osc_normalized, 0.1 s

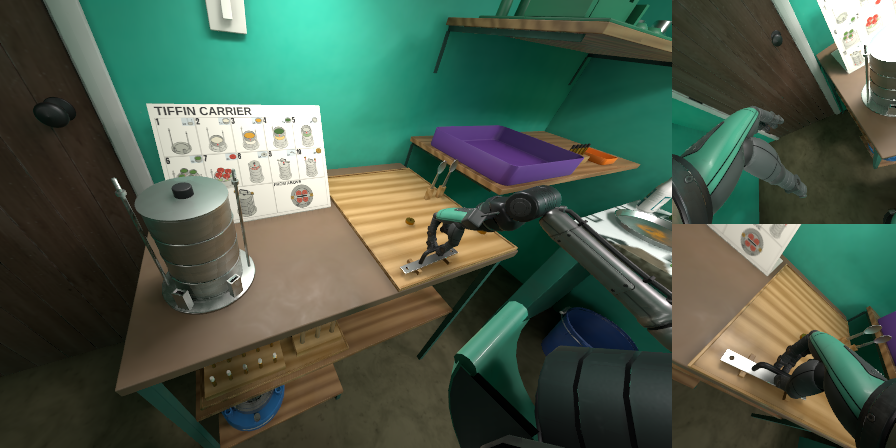R 340 -523 66, 0 0 -100, 98 -19 0, 5, tips 15 36 125, 24 55 126, 7 56 126, -9 40 62, -21 40 56. L 458 244 282, 0 0 -100, -100 0 0, 96, tips 15 12 123, 21 -106 124, 4 -106 125, -13 -107 122, -28 -104 102. Base. Head -35 29. Camera 162 -52 441, 60 -50 -62, -56 -82 11

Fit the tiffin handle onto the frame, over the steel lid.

[0.000, 0.000, 0.000, 0.000, 0.000, 0.000, 1.00, 0.000, 0.000, 0.000, 0.000, 0.000, 0.000, 0.000, 0.000, 0.000, 0.000, 0.000, -0.011, 0.000, 0.000, 0.000, 0.000, 0.000, 0.000, 0.000, 0.000, 0.000, -1.00, 0.000, 0.000, 0.000, 0.000, 0.000, 0.000, 0.000, 0.000, 0.000, 0.000, 0.000, 0.000, 0.000, 0.000, 0.000, 0.000, 0.000, 0.000, 0.000, 0.000]
